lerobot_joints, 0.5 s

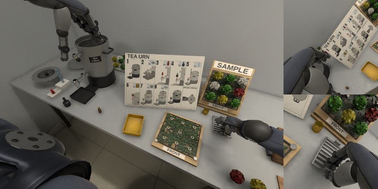R joints 78 41 -103 98 -140 53 -108, 586 -153 25, 0 0 -100, 99 12 0, 1, tips 15 38 124, 23 54 125, 5 53 125, -10 40 63, -21 39 56. L joints 34 109 16 127 113 -89 39, 327 338 447, 0 0 -100, -100 0 0, 96, tips 15 12 123, 21 -106 124, 4 -106 125, -13 -107 122, -28 -104 102. Torso joints 636. Base. Camera 120 40 600, 61 35 -71, 50 -87 0
{"right_j1.pos": 77.9, "right_j2.pos": 40.7, "right_j3.pos": -103.3, "right_j4.pos": 98.4, "right_j5.pos": -140.1, "right_j6.pos": 53.3, "right_j7.pos": -107.7, "right_grip.pos": 1, "right_thumb_x.pos": 14.9, "right_thumb_y.pos": 37.5, "right_thumb_z.pos": 123.8, "right_index_x.pos": 23.0, "right_index_y.pos": 53.5, "right_index_z.pos": 125.1, "right_middle_x.pos": 5.5, "right_middle_y.pos": 53.4, "right_middle_z.pos": 125.0, "right_ring_x.pos": -9.9, "right_ring_y.pos": 39.8, "right_ring_z.pos": 62.9, "right_little_x.pos": -21.0, "right_little_y.pos": 39.2, "right_little_z.pos": 56.3, "left_j1.pos": 34.3, "left_j2.pos": 108.8, "left_j3.pos": 16.0, "left_j4.pos": 126.5, "left_j5.pos": 112.8, "left_j6.pos": -88.8, "left_j7.pos": 39.4, "left_grip.pos": 100, "left_thumb_x.pos": 15.0, "left_thumb_y.pos": 11.9, "left_thumb_z.pos": 123.1, "left_index_x.pos": 21.1, "left_index_y.pos": -105.6, "left_index_z.pos": 124.2, "left_middle_x.pos": 4.0, "left_middle_y.pos": -106.2, "left_middle_z.pos": 125.3, "left_ring_x.pos": -12.6, "left_ring_y.pos": -106.9, "left_ring_z.pos": 121.5, "left_little_x.pos": -28.2, "left_little_y.pos": -104.3, "left_little_z.pos": 102.2, "t1.pos": 636.4, "forward.pos": 0.0, "left.pos": 0.0, "turn_left.pos": 0.0}

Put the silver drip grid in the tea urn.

{"right_j1.pos": 79.4, "right_j2.pos": 41.1, "right_j3.pos": -103.5, "right_j4.pos": 99.6, "right_j5.pos": -138.8, "right_j6.pos": 54.0, "right_j7.pos": -108.0, "right_grip.pos": 0, "right_thumb_x.pos": 17.1, "right_thumb_y.pos": 56.9, "right_thumb_z.pos": 116.1, "right_index_x.pos": 21.2, "right_index_y.pos": 44.3, "right_index_z.pos": 121.3, "right_middle_x.pos": 5.2, "right_middle_y.pos": 43.6, "right_middle_z.pos": 120.7, "right_ring_x.pos": -9.9, "right_ring_y.pos": 40.4, "right_ring_z.pos": 57.8, "right_little_x.pos": -20.8, "right_little_y.pos": 40.2, "right_little_z.pos": 53.4, "left_j1.pos": 34.5, "left_j2.pos": 108.6, "left_j3.pos": 15.8, "left_j4.pos": 126.7, "left_j5.pos": 112.6, "left_j6.pos": -89.0, "left_j7.pos": 39.5, "left_grip.pos": 100, "left_thumb_x.pos": 15.0, "left_thumb_y.pos": 11.9, "left_thumb_z.pos": 123.1, "left_index_x.pos": 21.1, "left_index_y.pos": -105.6, "left_index_z.pos": 124.2, "left_middle_x.pos": 4.0, "left_middle_y.pos": -106.2, "left_middle_z.pos": 125.3, "left_ring_x.pos": -12.6, "left_ring_y.pos": -106.9, "left_ring_z.pos": 121.5, "left_little_x.pos": -28.2, "left_little_y.pos": -104.3, "left_little_z.pos": 102.2, "t1.pos": 637.1, "forward.pos": 0.0, "left.pos": 0.0, "turn_left.pos": 0.0}
